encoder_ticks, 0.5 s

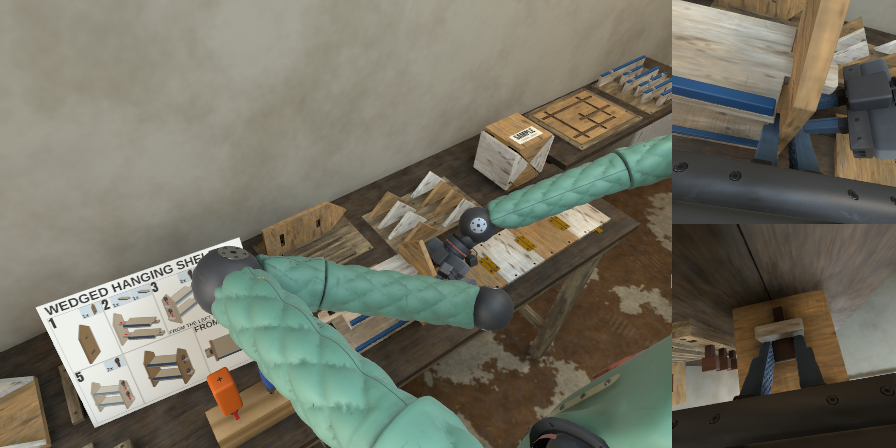R joints 71 58 -105 117 113 -27 -62, 596 -125 71, -1 79 -62, -100 -1 0, 24. L joints 81 12 -117 127 -159 102 123, 552 -102 127, 79 0 -62, 0 -100 -1, 12. Torso joints 787. Base. Camera 97 416 1045, 59 -36 -72, -54 -84 -3
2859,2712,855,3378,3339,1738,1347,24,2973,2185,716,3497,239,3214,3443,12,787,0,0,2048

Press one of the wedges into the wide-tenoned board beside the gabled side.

2861,2715,859,3384,3337,1732,1349,1,2975,2182,716,3499,242,3221,3441,0,786,0,0,2048
